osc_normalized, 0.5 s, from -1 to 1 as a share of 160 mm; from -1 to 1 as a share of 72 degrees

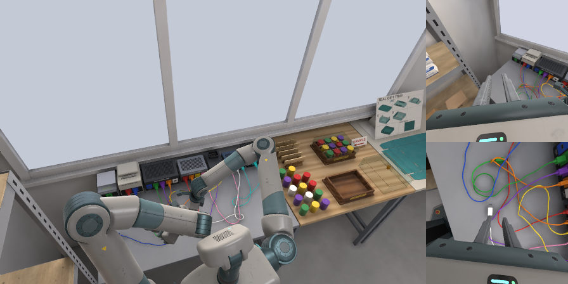R 503 -64 82, 11 17 -98, 83 -55 0, 31. L 366 155 403, 64 51 -57, 62 -78 0, 30. Base. Camera -183 212 1348, 61 -35 -71, -47 -88 3

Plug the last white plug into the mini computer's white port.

[-0.055, 0.111, -0.122, 0.001, 0.002, 0.049, 0.52, 0.001, 0.000, 0.000, 0.000, 0.000, 0.000, 0.53, 0.000, 0.000, 0.000]
